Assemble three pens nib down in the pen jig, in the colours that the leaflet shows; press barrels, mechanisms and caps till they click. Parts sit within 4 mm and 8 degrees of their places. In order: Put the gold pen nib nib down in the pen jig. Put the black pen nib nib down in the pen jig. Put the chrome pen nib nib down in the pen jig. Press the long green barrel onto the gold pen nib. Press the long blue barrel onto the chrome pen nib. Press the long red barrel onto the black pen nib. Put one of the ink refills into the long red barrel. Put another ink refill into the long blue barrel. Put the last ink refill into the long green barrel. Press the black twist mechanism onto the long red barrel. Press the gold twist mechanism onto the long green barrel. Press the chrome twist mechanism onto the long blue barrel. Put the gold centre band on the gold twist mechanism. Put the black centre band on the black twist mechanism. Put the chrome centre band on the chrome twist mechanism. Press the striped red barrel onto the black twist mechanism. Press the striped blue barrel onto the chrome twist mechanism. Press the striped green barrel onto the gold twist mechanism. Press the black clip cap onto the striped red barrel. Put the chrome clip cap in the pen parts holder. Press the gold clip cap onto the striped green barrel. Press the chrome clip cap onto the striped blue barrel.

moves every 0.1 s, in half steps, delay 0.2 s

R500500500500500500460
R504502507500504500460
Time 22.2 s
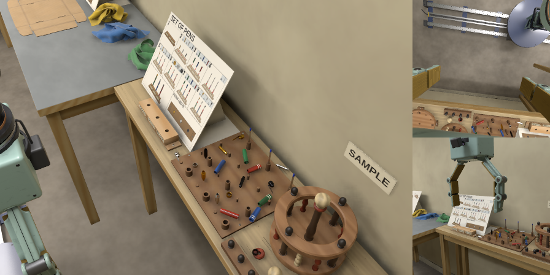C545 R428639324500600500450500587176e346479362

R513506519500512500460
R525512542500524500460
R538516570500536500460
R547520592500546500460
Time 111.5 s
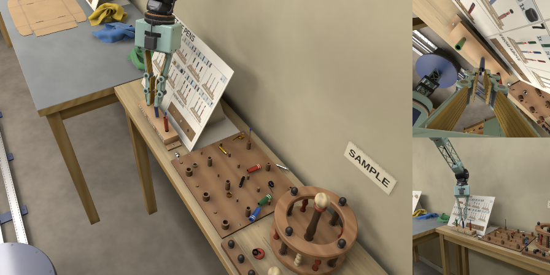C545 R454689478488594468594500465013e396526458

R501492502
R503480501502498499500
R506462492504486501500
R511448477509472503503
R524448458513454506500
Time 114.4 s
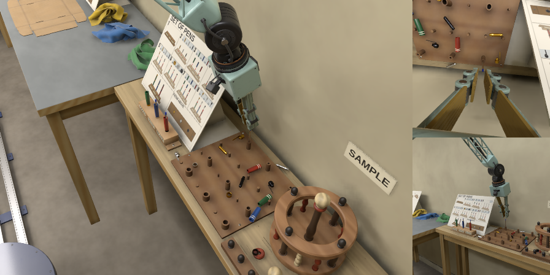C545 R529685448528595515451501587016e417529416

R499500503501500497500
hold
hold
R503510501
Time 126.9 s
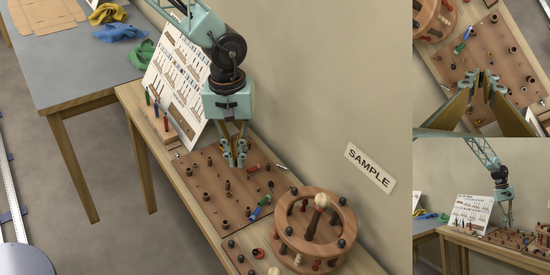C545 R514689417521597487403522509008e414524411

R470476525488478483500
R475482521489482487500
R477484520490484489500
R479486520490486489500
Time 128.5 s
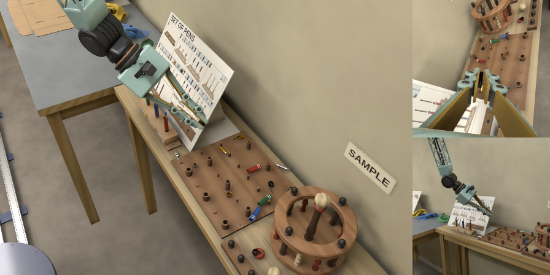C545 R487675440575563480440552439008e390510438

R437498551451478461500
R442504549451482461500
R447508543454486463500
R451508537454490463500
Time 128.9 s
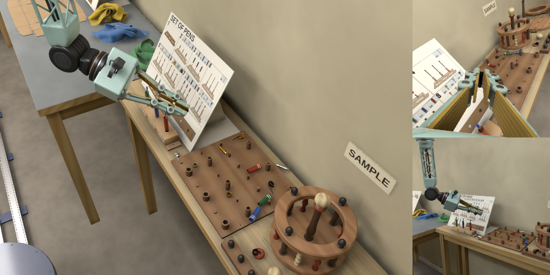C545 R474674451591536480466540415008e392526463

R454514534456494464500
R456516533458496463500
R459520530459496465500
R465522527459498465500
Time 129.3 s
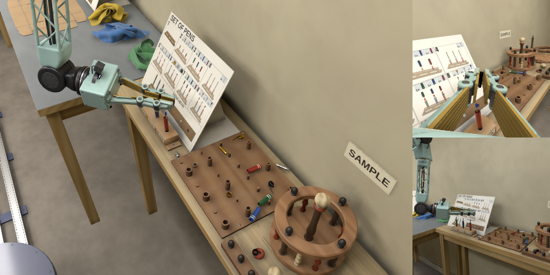C545 R464676459598509481480518404008e394552488

R474524517468500473500
R486522509482502483500
R496516499
hold
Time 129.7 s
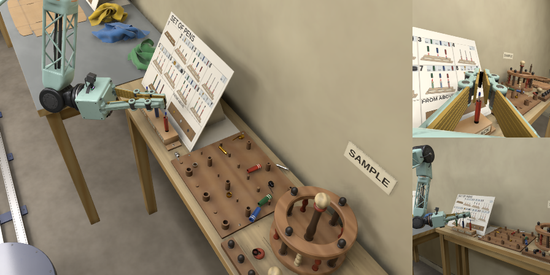C545 R458681464598488482482501402008e396577501

hold
hold
hold
R504504499
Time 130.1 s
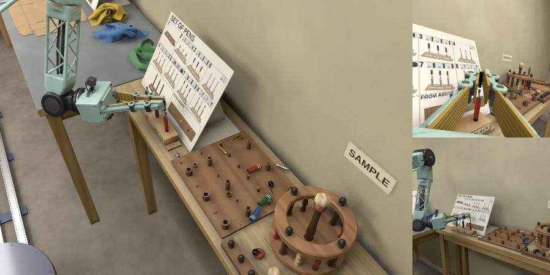C545 R458682463598488482482500402008e397578502

R506510498
R504512499
R500510500
R500506500
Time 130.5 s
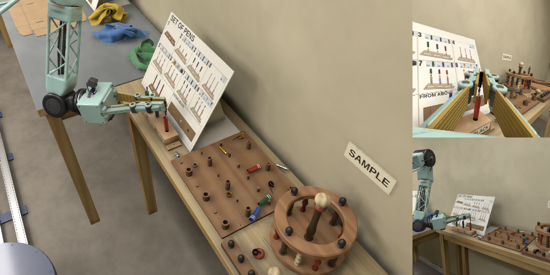C545 R459683463598488482482500402008e398580502

R500504500
hold
R500500500
hold
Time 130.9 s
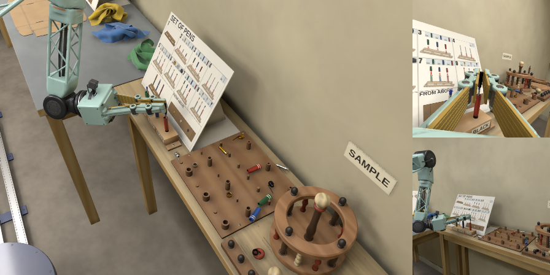C545 R459684463598488482482500402008e398581502

hold
R498512501
R496524499
R496526499
R497520499
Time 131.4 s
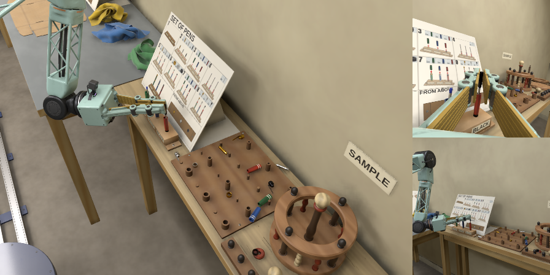C545 R459687463598488482482500402008e398583503

R500514500
R500508500
hold
hold
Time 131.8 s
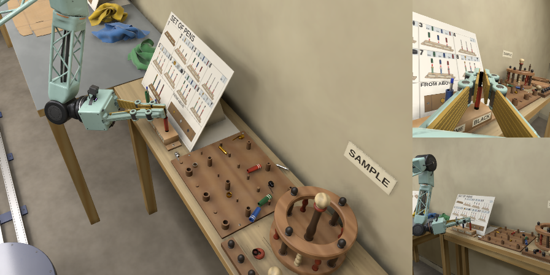C545 R459690463598487482482500402008e399588504

hold
hold
R500504500
R501506502
R501508502
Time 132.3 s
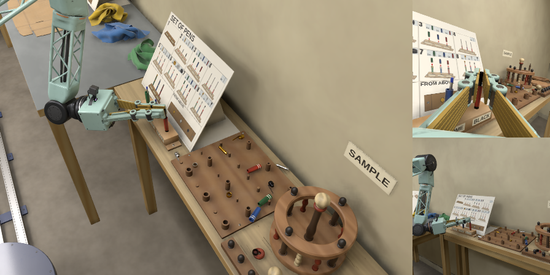C545 R458690463598488482482500402008e399587504

R500508500
R500510500
R499512498
hold
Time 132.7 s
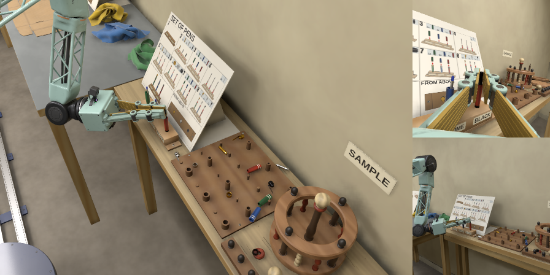C545 R459691463597487482482500402008e399589504

hold
R500510500
hold
hold
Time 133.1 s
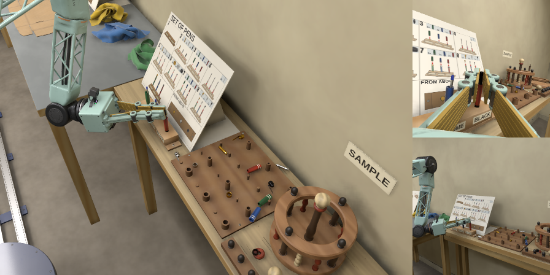C545 R458691463597486482482500402008e399590504

hold
R500504500
R500500500
R500494500
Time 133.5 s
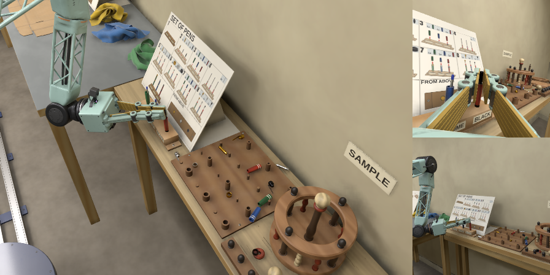C545 R458691463597486482482500402008e399590504

R500492500
R500492500
hold
hold
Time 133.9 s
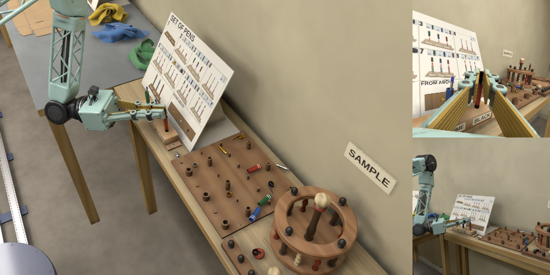C545 R459690463598488482482500402008e399587504

hold
R500504500
R500506500
R500506500
R500504500500500500510
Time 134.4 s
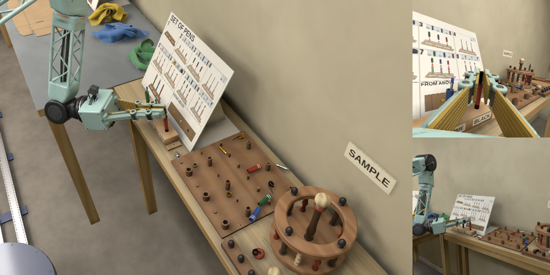C545 R459690463598488482482500402008e399588504

R500504500500500500508
hold
hold
hold
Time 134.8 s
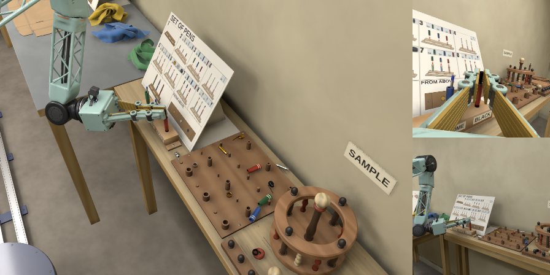C545 R459691463598487482482500402012e399589504

hold
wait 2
R492498501
R481492500500502500500
R463478491505514496500
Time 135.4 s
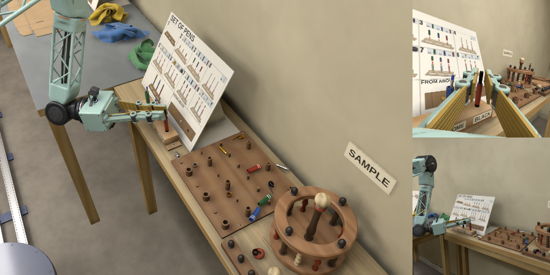C545 R458691463598488482482500402017e399589504

R453462478513530494500
R450452470520544489500
R456450464523554486500
R465456465525558485500
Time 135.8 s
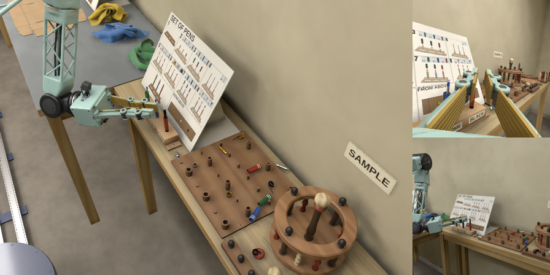C545 R449684459593485465466508406017e388582511

R472460465529560486500
R481466468531560485500
R489472472530558484500
R495476472532556481500
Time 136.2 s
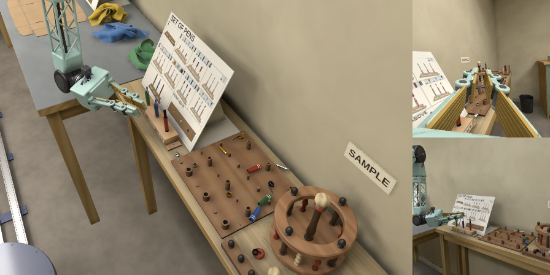C545 R443675452570487429435530430017e382568509

R499478473532554481500
R504480475532552481500
R509484476531552479500
R513486477532552477500
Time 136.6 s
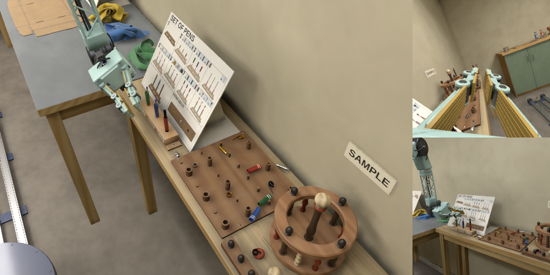C545 R442671447536499407420551469017e389559498

R516490478532552477500
R518492479532550475500
R523494480532550475500
R525496481531552473500
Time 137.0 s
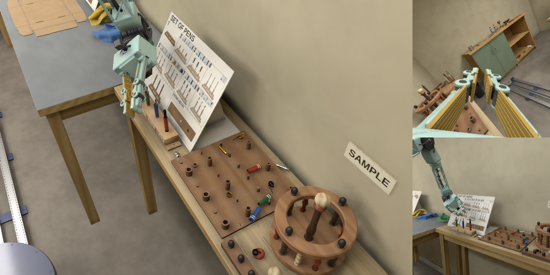C545 R445669442501519402427567512017e399552483

R528500482531552473500
R531502485533550472500
R533502485532550470500
R536506488532552470500
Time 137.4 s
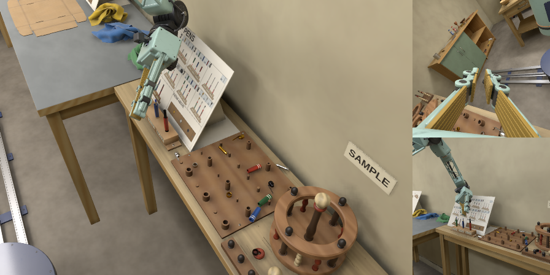C545 R451668439472543414453572551017e408546466

R540510489532552470500
R543512490534552468500
R546514491534552468500
R551514494534552468500
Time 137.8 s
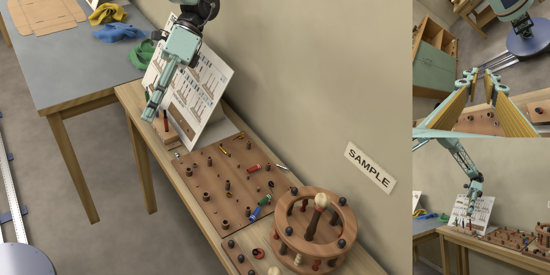C545 R459670437456567440493564576017e414539447

R555520494533552466500
R558522496533554466500
R558526498535554465500
R566532501535552465500
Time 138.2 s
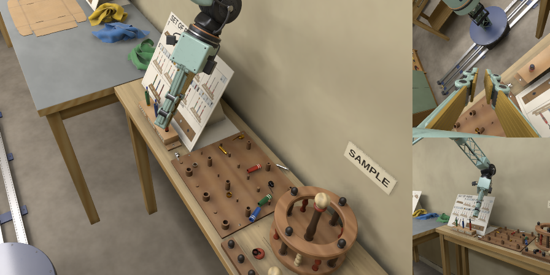C545 R470674436457586473536544582017e416532428

R571536504534552463500
R580544507532552464500
R585548508529548467500
R597562514522534476500
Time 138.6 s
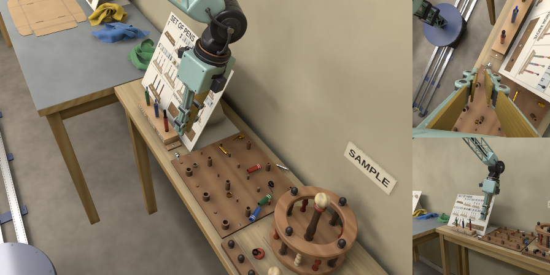C545 R484682437474596505571515568017e416527413

R599572520514518485500
R590572523
R572562520
R550544517
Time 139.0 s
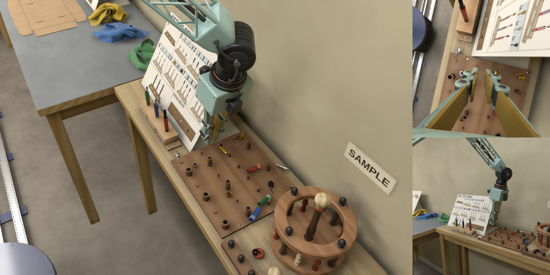C545 R504696440484597518582503557017e426539410

R529528511
R512512504
hold
R500502500
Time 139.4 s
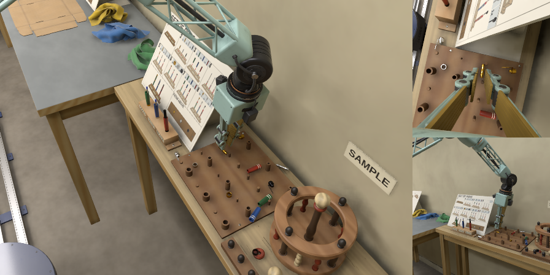C545 R511702443486597518582501557017e432547411

hold
R500502500
R498516501
R499528503500502500500
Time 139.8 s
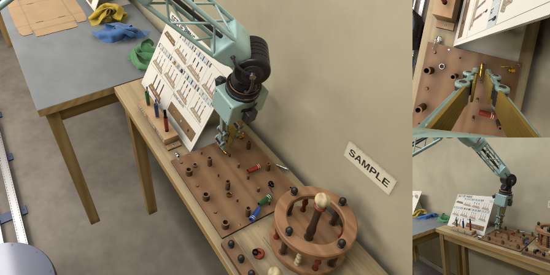C545 R511703443487597519583500556017e431547411

R497536505
R497532503
R499522503
R501514502
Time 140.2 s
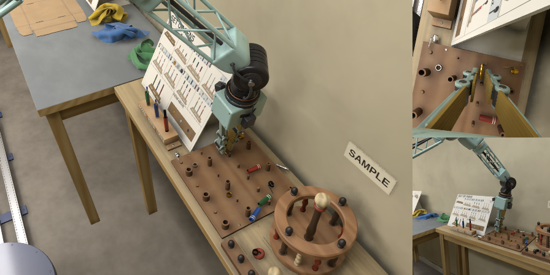C545 R511709444487597519583500556017e433550412

R500506500
hold
hold
R500500500500500500483
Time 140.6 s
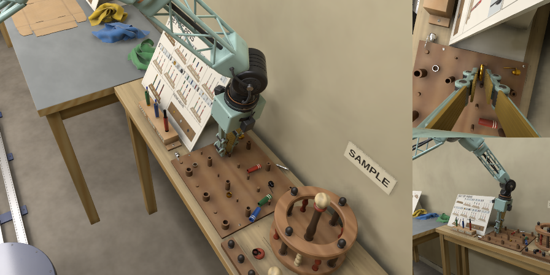C545 R511711444487597519583500556017e434551412

hold
hold
hold
hold
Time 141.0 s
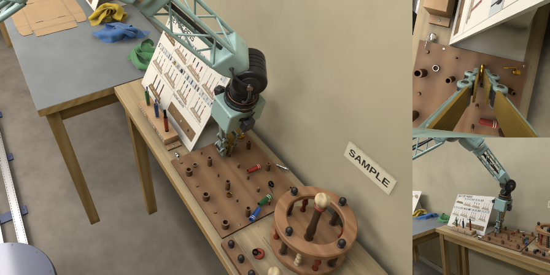C545 R511711444487597519583500556010e434551412

hold
R500492500
R500482500
R500462500
R500448500500504500500
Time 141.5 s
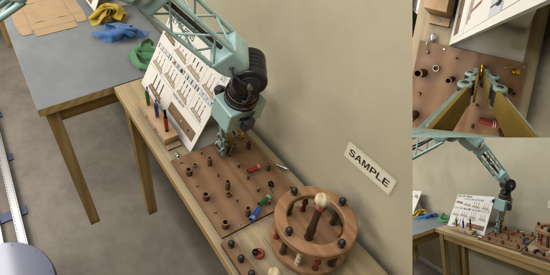C545 R511709444487597519583500556010e433550412

R496436495497530499500
R494438489496558499500
R491450484496576499500
R491468480496582499500
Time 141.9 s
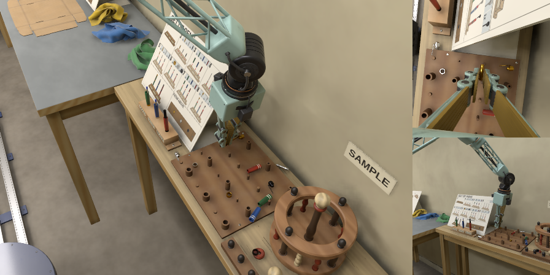C545 R510697443493598520593500536010e427539410

R489486480497584499500
R489498480499584498500
R489512480501586497500
R489526480503586497500
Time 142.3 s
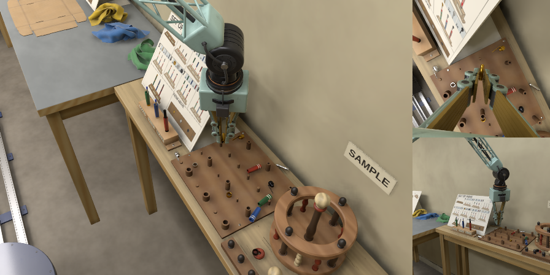C545 R508693439506598519597499475010e419529408

R489546480505584496500
R491562484507578496500
R495564491505552496500
R497552497501522497500
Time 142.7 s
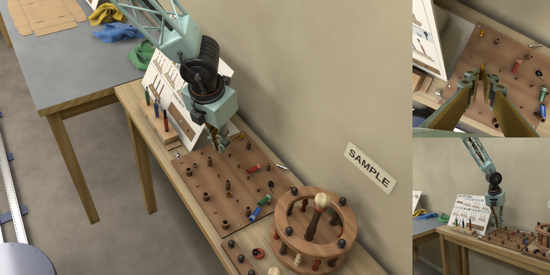C545 R506702435519597516564500423010e418528408

R499534498
R500522500498500501510
R500510500500500500508
hold
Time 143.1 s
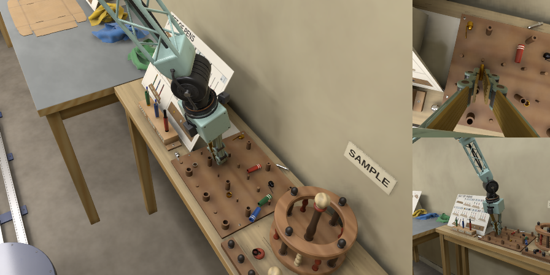C545 R505710434521597515556500417010e421532410

hold
hold
hold
hold
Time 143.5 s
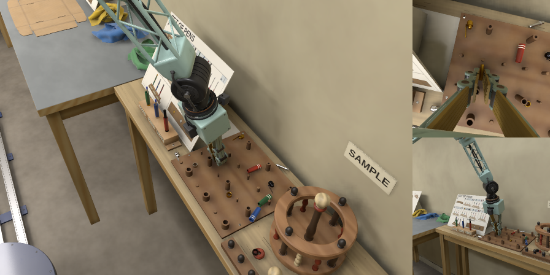C545 R505711434521597515556500417010e421532410

hold
hold
hold
hold
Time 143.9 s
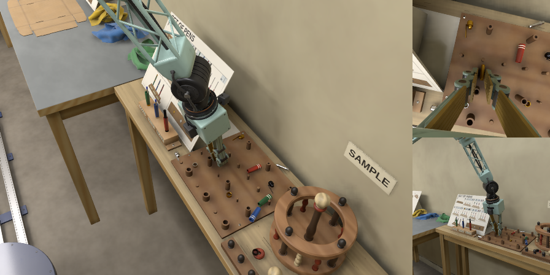C545 R505711434521597515556500417018e421532410

hold
hold
R500494500
R499486498
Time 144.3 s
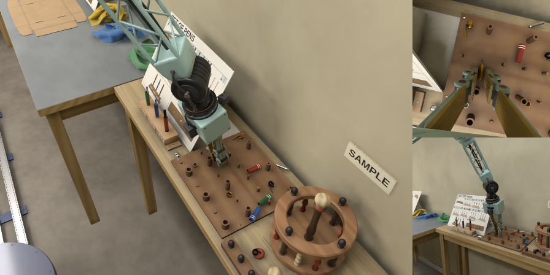C545 R505711434521597515556500417018e421532410

R500470500497500503500
R501462504494500508500
R508466510489500516500
R516478511483500525500
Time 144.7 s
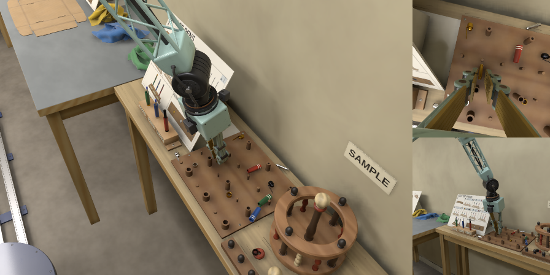C545 R506705434519597513556500417018e419529410

R523494511481500525500
R518504511482500523500
R513504506488500515500
R508504504492500509500
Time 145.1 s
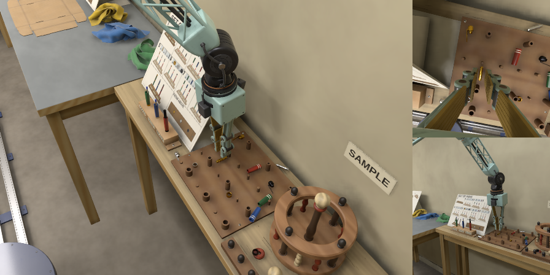C545 R509702437503600502556500417018e423537416

hold
R501504504498500501500
hold
hold
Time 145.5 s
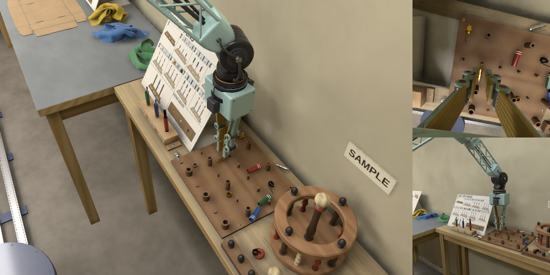C545 R510703437498600499556500417018e426540418

R498514501
R499528503
R501538502
R500532500
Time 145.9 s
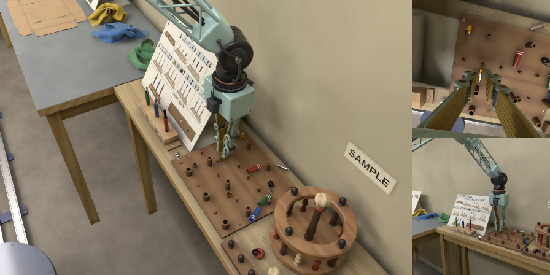C545 R510706437498600498556500417018e427542419

R499524498500500500500
R500514500
R500506500
hold
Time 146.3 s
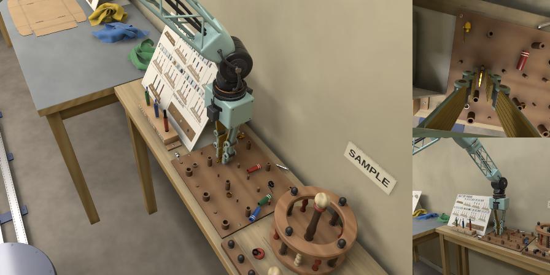C545 R510711437498600498556500417018e429545419

R500500500500500500482
hold
hold
hold
